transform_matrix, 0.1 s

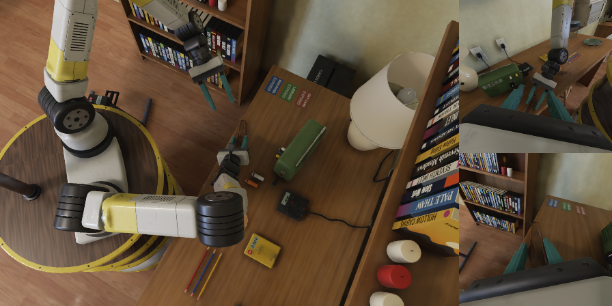R 597 28 30, 45 69 -56, 89 -33 32, 39. L 543 97 238, 19 -80 -57, -95 0 -32, 57. Camera 394 -400 1188, 12 32 -94, 96 -29 2
right matrix: -0.034 0.890 0.455 0.597 0.643 -0.329 0.692 0.028 0.765 0.316 -0.561 0.030; gripper: 0.039
left matrix: -0.253 -0.949 0.190 0.543 -0.597 -0.001 -0.802 0.097 0.761 -0.316 -0.566 0.238; gripper: 0.057

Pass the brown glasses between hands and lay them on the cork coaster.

right matrix: -0.032 0.891 0.453 0.596 0.644 -0.328 0.691 0.028 0.764 0.314 -0.563 0.032; gripper: 0.037
left matrix: -0.253 -0.949 0.189 0.544 -0.597 -0.001 -0.802 0.095 0.761 -0.316 -0.566 0.238
